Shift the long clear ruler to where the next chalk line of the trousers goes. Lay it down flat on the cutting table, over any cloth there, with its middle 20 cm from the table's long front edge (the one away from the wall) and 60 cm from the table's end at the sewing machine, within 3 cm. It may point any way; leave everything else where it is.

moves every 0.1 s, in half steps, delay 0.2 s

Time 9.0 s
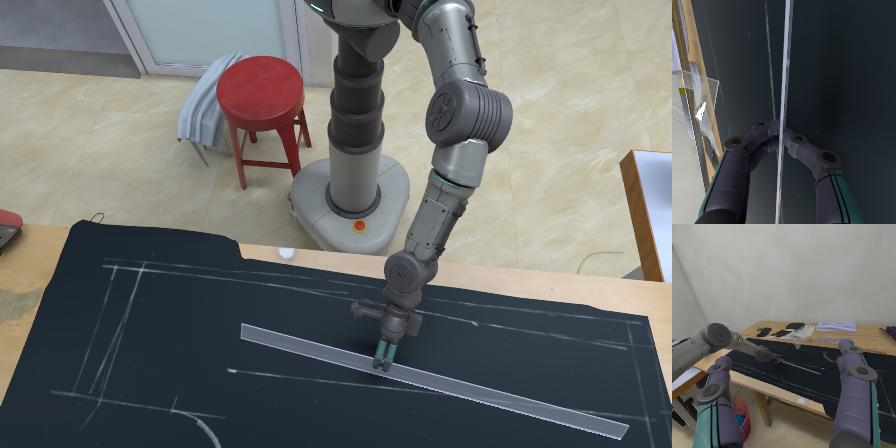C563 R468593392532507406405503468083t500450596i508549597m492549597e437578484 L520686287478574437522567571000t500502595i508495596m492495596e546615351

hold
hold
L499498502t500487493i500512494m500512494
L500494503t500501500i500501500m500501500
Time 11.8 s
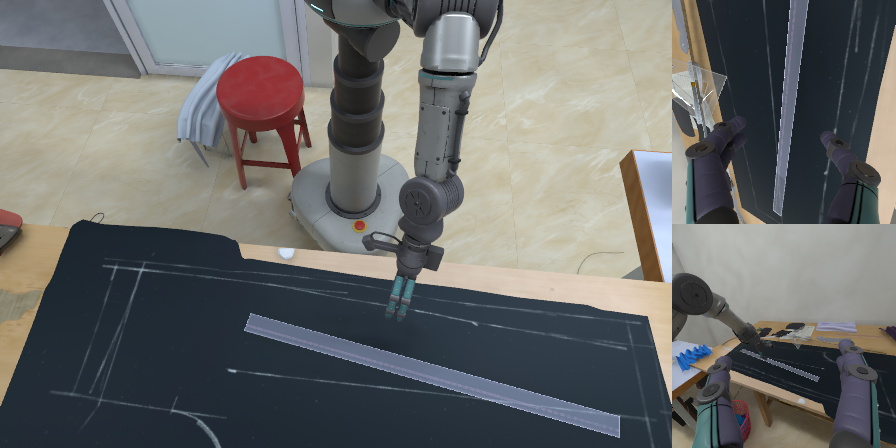C563 R468593392532507406405503468083t500450596i508549597m492549597e437578484 L525658305482586453524550583061t500536596i508464597m492464597e535580363

hold
hold
hold
hold
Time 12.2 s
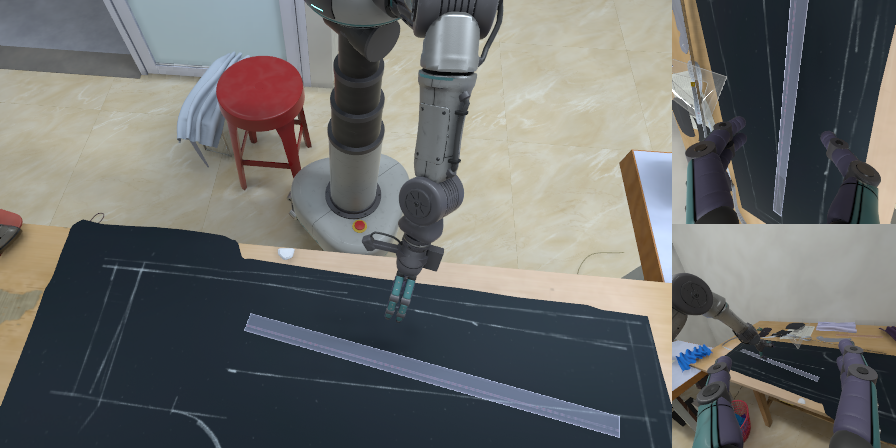C563 R468593392532507406405503468083t500450596i508549597m492549597e437578484 L525658305482586453524550583061t500536596i508464597m492464597e535580363

done
